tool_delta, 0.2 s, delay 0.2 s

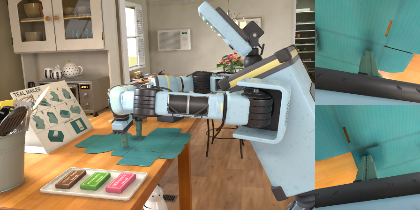R -109 436 1545, -5 99 -16, -29 -16 -94, 0. L -159 437 1390, 4 99 14, -31 15 -94, 0. Base. Camera 1365, -1 19 98, 100 5 0

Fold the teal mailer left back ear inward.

R499498511500500500505 L501576479485500499501 B500500500
